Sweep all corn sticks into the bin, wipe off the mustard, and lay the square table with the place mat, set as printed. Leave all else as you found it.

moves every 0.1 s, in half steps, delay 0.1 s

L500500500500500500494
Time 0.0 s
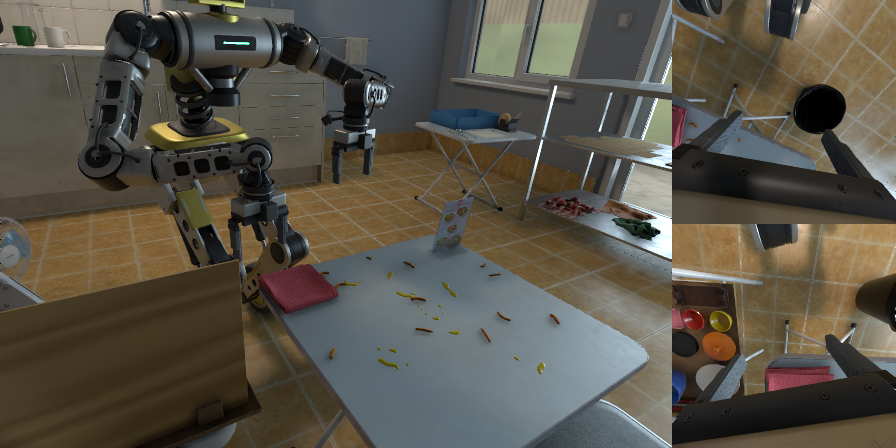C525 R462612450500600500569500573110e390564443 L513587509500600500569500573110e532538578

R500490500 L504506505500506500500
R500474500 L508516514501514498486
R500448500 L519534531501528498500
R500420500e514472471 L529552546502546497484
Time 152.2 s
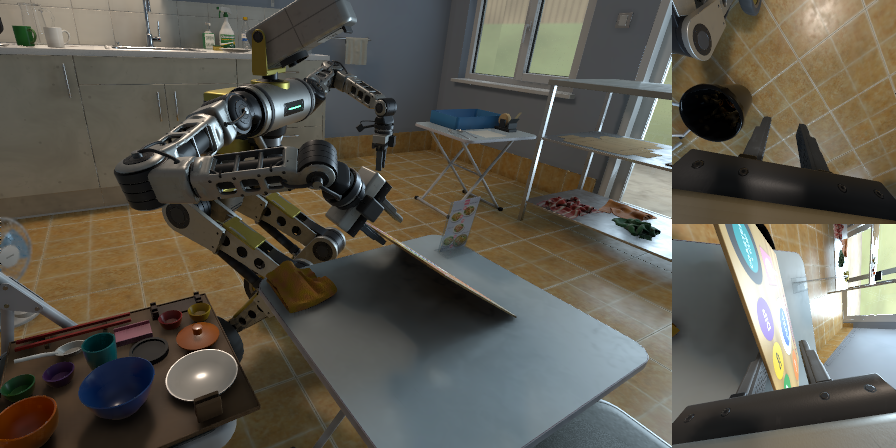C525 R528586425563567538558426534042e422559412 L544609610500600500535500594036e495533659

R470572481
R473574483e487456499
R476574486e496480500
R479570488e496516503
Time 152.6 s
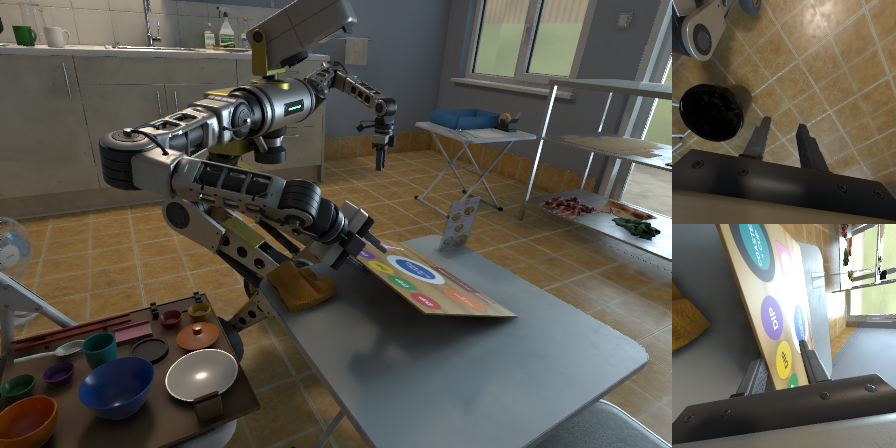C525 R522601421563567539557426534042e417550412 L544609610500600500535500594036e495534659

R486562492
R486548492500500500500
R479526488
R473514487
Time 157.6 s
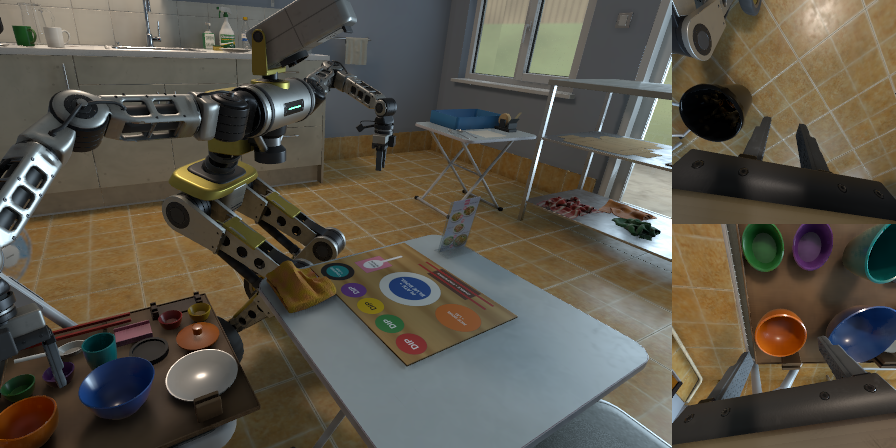C525 R391627357518597484570500572091e388540429 L544609610500600500535500594036e495533659

R498540495e504536493
R500548496e502548497 Le499500502
R499542497e504540500
R500528500e504528497
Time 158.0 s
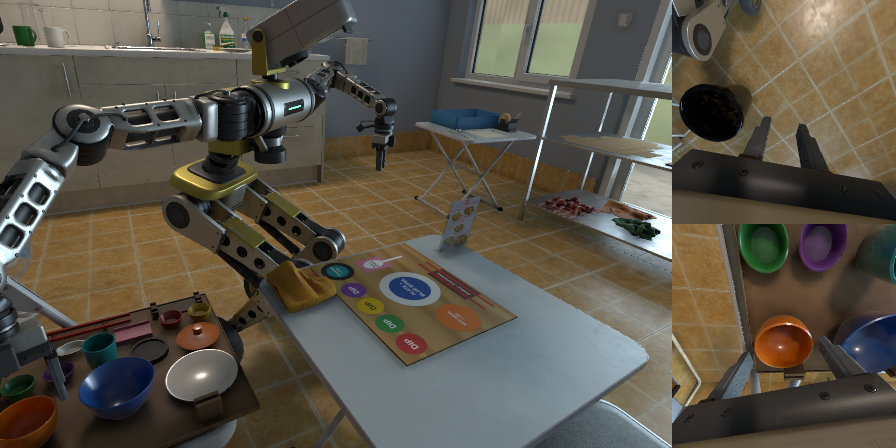C525 R390635356518597483570500572091e389547428 L544609610500600500535500594036e495533659

R499514502
R500506500
hold
R500500500500500500460
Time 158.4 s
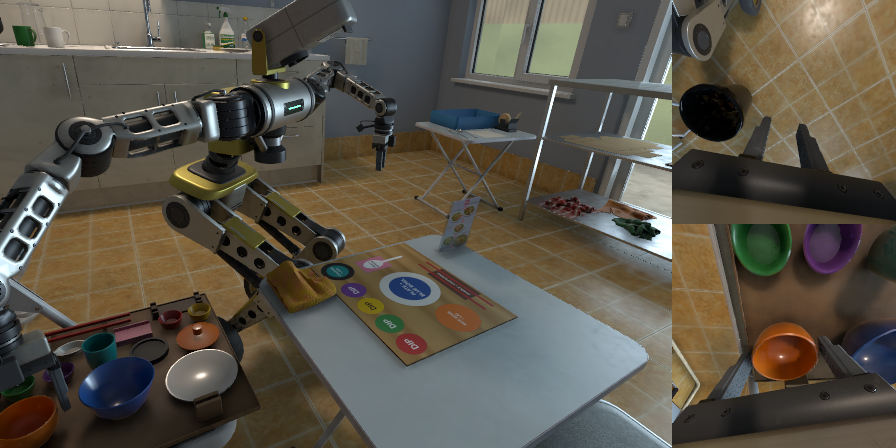C525 R390639356517597484570500572091e390551427 L544609610500600500535500594036e495533659

R500500500500500500460
R500500500500500500460
R500500500500500500490
R500496500500500500490
R500484500500500500490
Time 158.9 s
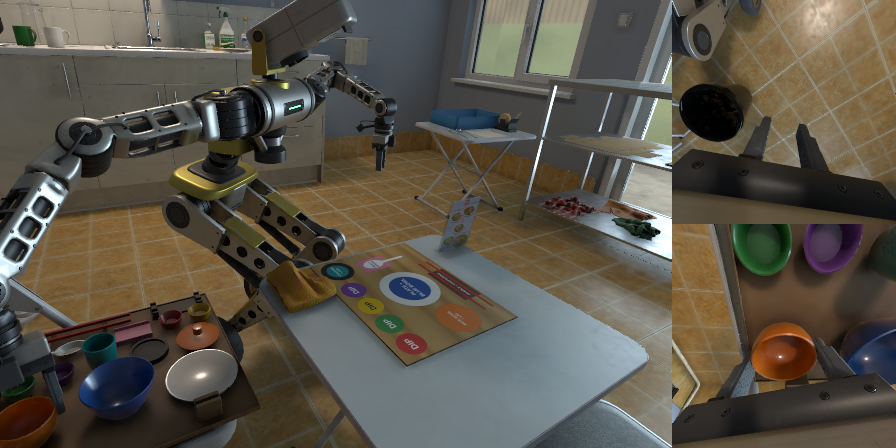C525 R390639356517597483570500572076e390551427 L544609610500600500535500594036e495533659

R500470500
R500462500
R500464500
R500478500
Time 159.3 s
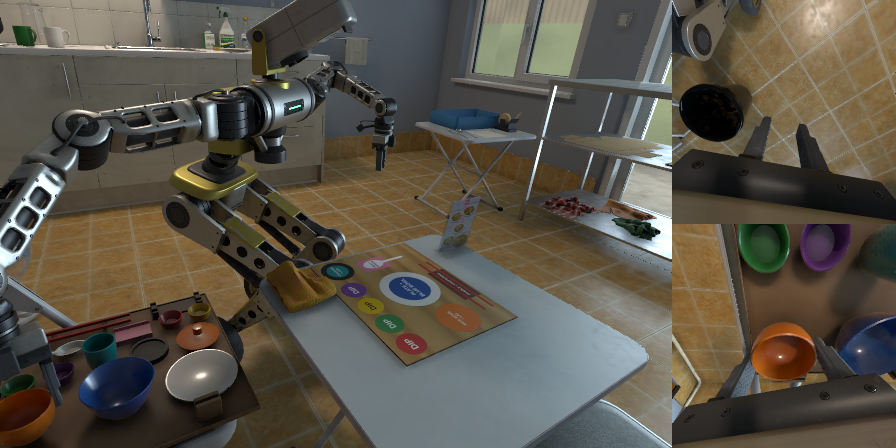C525 R390634356517597483570500572076e388547428 L544609610500600500535500594036e495533659

hold
hold
hold
R509486505
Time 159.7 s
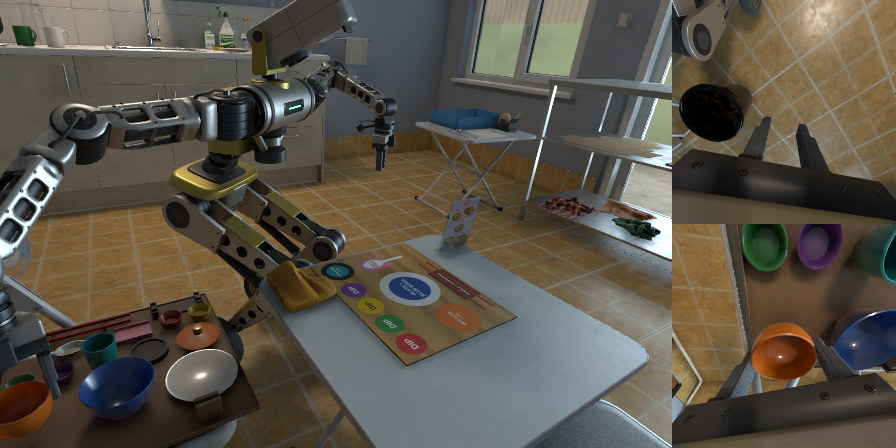C525 R390631356517597483570500572076e388546429 L544609610500600500535500594036e495533659

R521470512500498500500
R537454520
R553446527500498500500
R572456535500496500500
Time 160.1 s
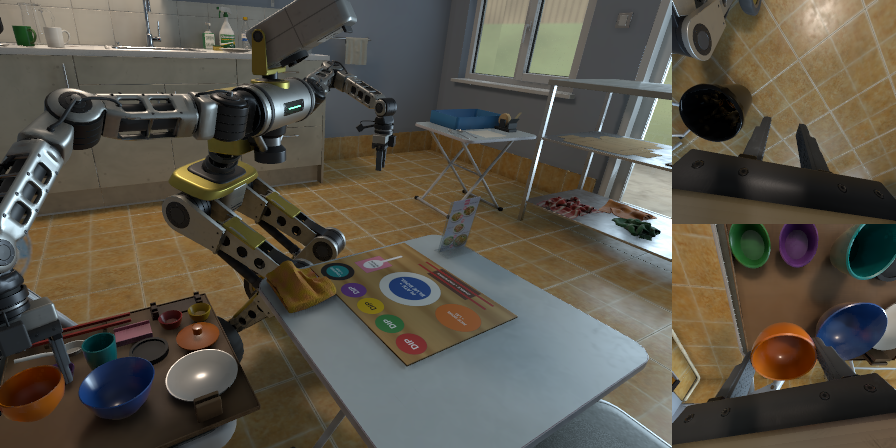C525 R394626358517597484569500572076e385540432 L544609610500600500535500594036e495533659

R589474542
R602484548501496498500
R609486551501494498500
R613486552500494500500
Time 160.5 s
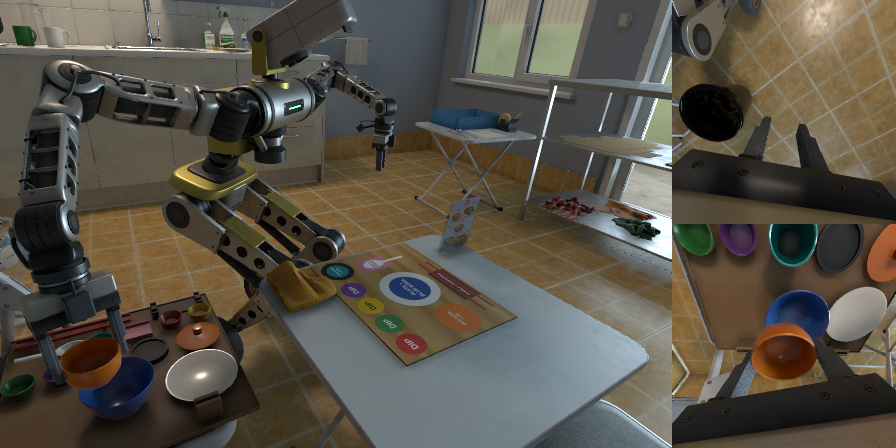C525 R416618368518597484567500574076e384529435 L544609610500600500535500594036e495533659

R614486550500494500500
R615486548501494498500
R616488546501494498500
R617488545
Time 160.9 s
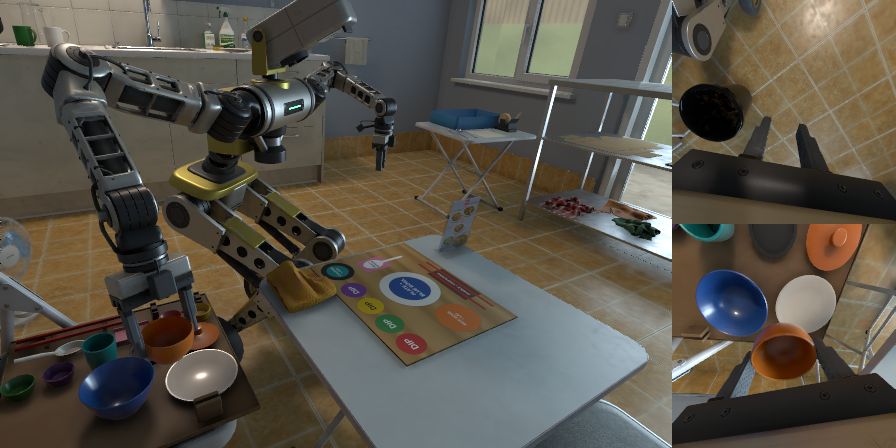C525 R440615379518597485563500577076e389522433 L544609610500600500535500594036e495533659

R616486542500496500500
R616486539501494498500
R616486539501494498500
R618490538
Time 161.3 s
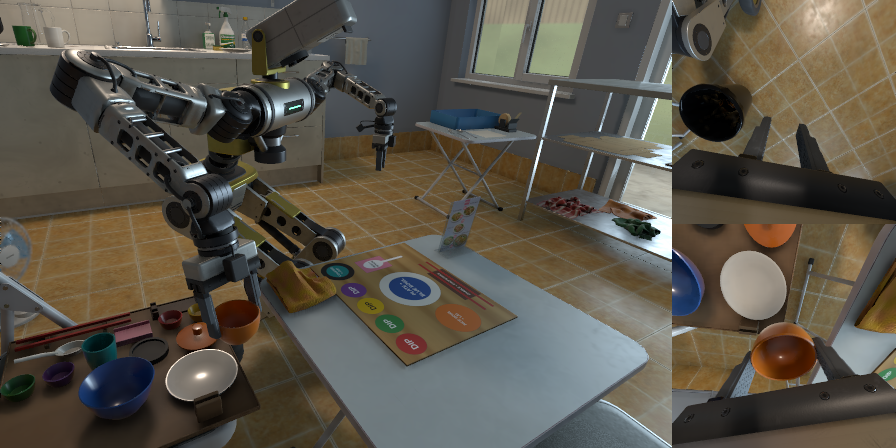C525 R466612388519597486560500580076e397523425 L544609610500600500535500594036e495533659

R620492535500496500500
R618496534500494500500
R619496532
R620498530499496497500
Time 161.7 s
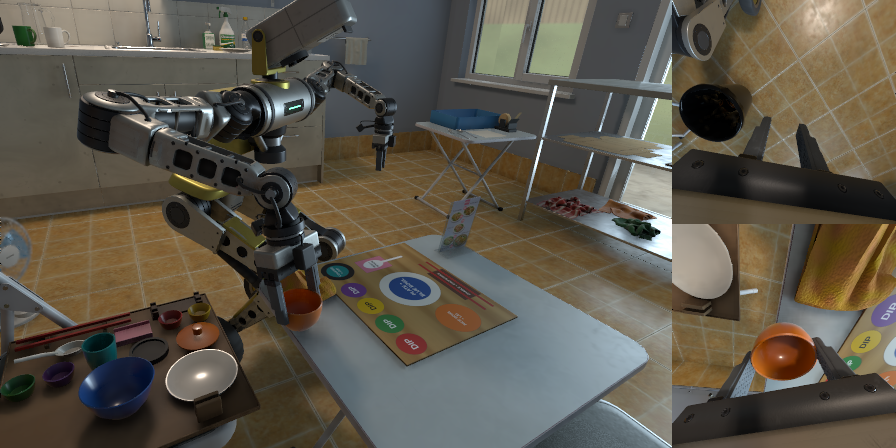C525 R491611396519597486557500582076e410537415 L544609610500600500535500594036e495533659

R621498529499494497500
R622496527500494500500
R623496525500494500500
R623498525498494499500
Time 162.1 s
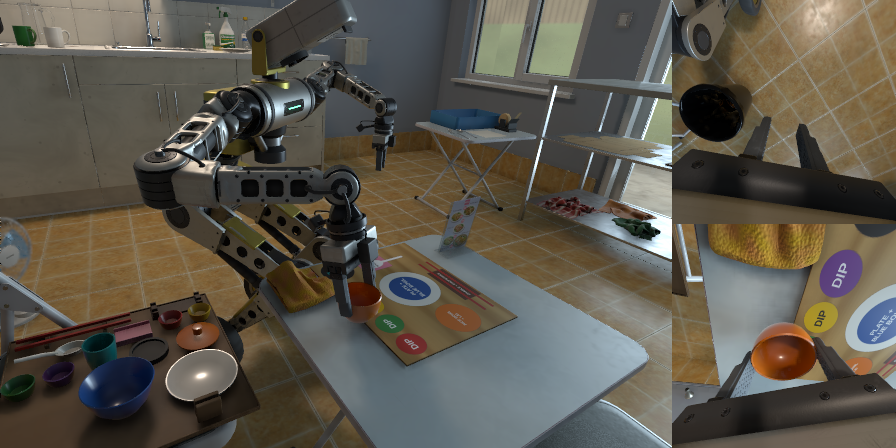C525 R518610402520597487554500584076e431558410 L544609610500600500535500594036e495533659

R623498522498494499500
R624498521500494500500e623518530
R622498520501494498500
R612496517499496497500
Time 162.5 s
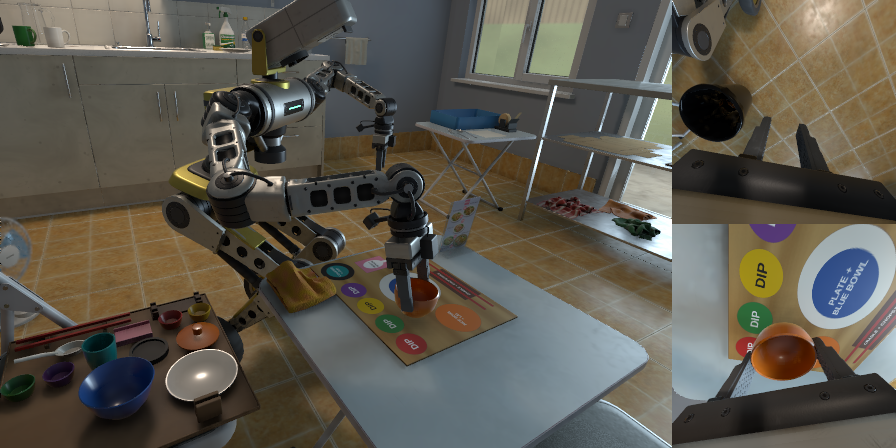C525 R544610407520597488551500586076e459567415 L544609610500600500535500594036e495533659

R598500513498496499500
R567508507
R537520504
R514526499499498497500
